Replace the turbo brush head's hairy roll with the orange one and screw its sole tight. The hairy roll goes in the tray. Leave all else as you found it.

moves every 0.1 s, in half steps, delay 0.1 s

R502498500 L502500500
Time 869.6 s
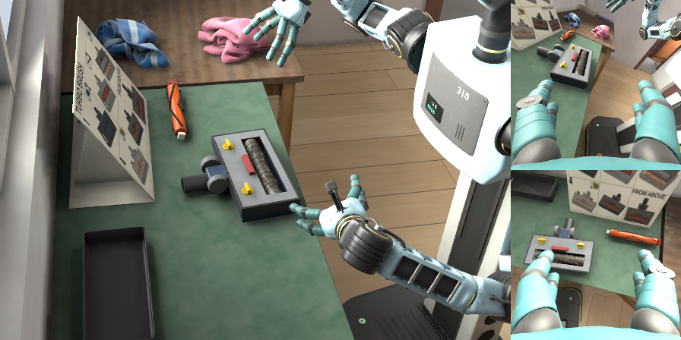C540 R506711621442578475461501592111t519434631i519566631m481566631r481434631e575719678 L534734508484535592590467529112t519566631i519434631m481434631r481566631e614744456

B504499496
B515498488
B528496476
L494502499 B540493466
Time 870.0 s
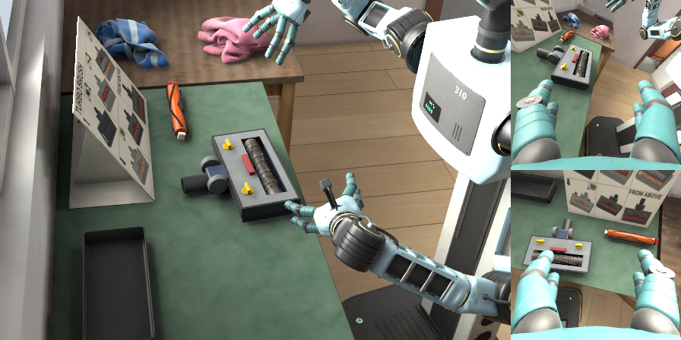C540 R504711624441577477464501593111t519434631i519566631m481566631r481434631e573719679 L528733510487535593591467526112t519566631i519434631m481434631r481566631e604744455

B547492459
B550491458
B547492460
B540493466
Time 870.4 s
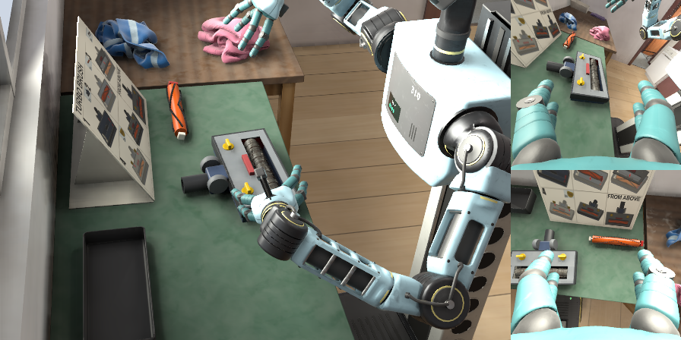C540 R490711634440578483474501597111t519434631i519566631m481566631r481434631e568719680 L503734518497535593593466516112t519566631i519434631m481434631r481566631e579744455

B528495475
B514498487
hold
hold
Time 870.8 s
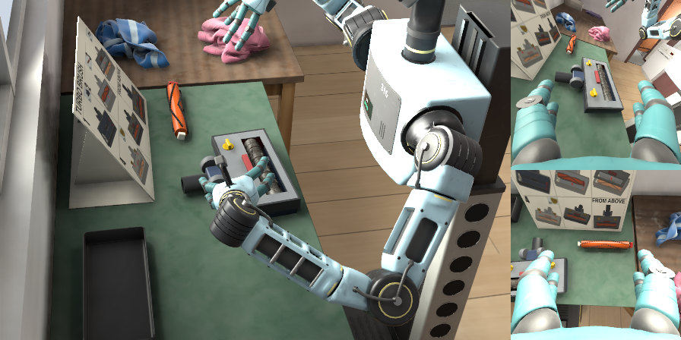C540 R485712641439578487480501598111t519434631i519566631m481566631r481434631e565720682 L490734524503536593594466510112t519566631i519434631m481434631r481566631e558744457

hold
hold
hold
hold
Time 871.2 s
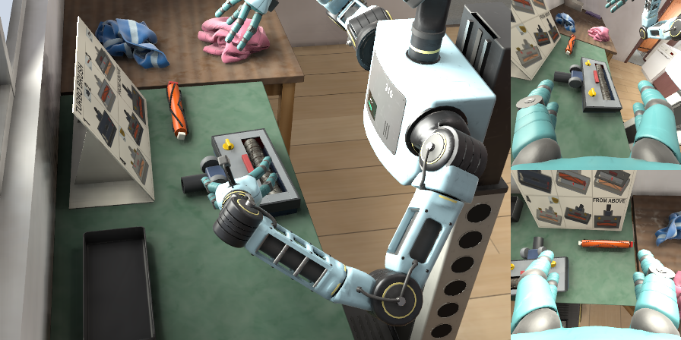C540 R485711640439578487480501598111t519434631i519566631m481566631r481434631e564719682 L491734524503535593594467510112t519566631i519434631m481434631r481566631e558744457

hold
hold
Re491508496
Re479522491
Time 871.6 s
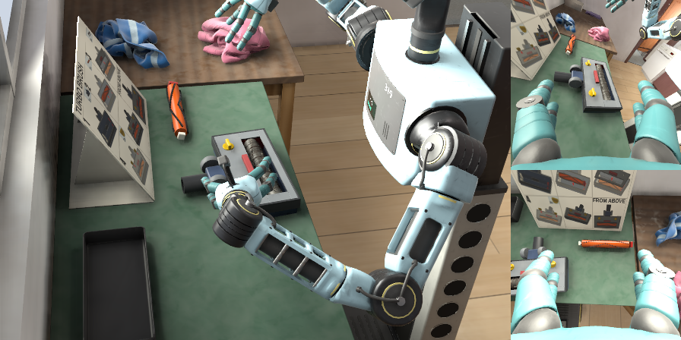C540 R486711640439578487480501598111t519434631i519566631m481566631r481434631e564719682 L491734524503535593594467510112t519566631i519434631m481434631r481566631e558744457

Re469534486
Re459540480
Re454544476
Re450546470
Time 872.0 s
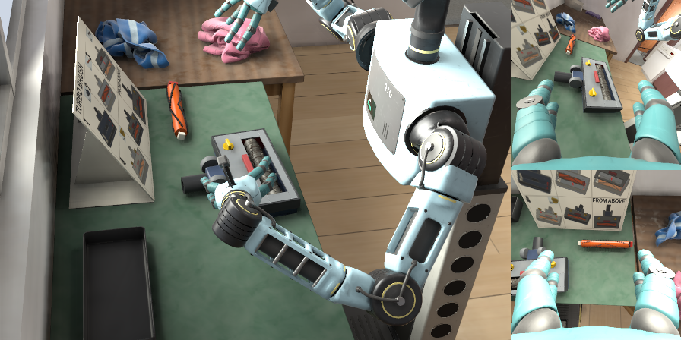C540 R486711640439578487480501598111t519434631i519566631m481566631r481434631e560724680 L491734524503535593594467510112t519566631i519434631m481434631r481566631e558744457

Re447546467
Re454538469
hold
hold
